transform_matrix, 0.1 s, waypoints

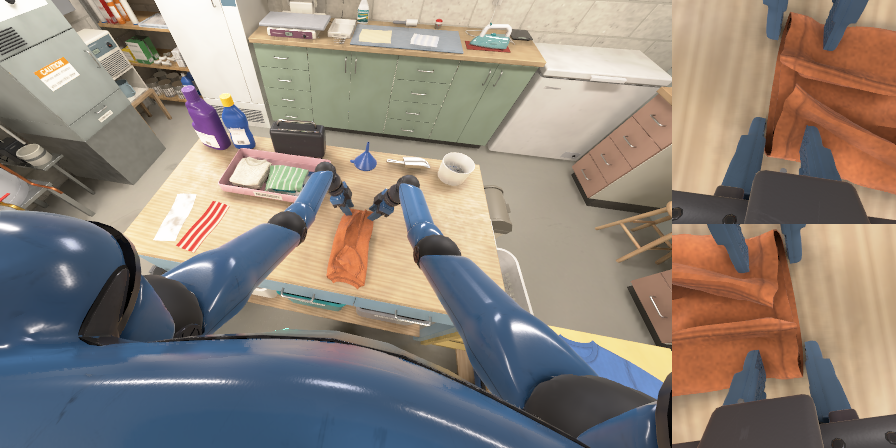R 658 -22 19, 2 43 -90, 100 0 3, 37. L 659 79 20, 2 -43 -90, -100 0 -2, 33. Base. Camera 95 14 803, 52 11 -85, 21 -98 0
right matrix: -0.014 1.000 0.023 0.658 0.903 0.003 0.431 -0.022 0.430 0.027 -0.902 0.019; gripper: 0.037
left matrix: -0.010 -1.000 0.019 0.659 -0.902 0.001 -0.433 0.079 0.432 -0.021 -0.901 0.020; gripper: 0.033
base: 0.000 0.000 0.000

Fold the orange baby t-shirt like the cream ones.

right matrix: -0.016 0.999 0.028 0.658 0.904 0.002 0.428 -0.022 0.428 0.032 -0.903 0.016; gripper: 0.030
left matrix: -0.017 -0.999 0.033 0.659 -0.903 0.001 -0.430 0.079 0.429 -0.037 -0.902 0.015; gripper: 0.030
base: 0.000 -0.001 0.000
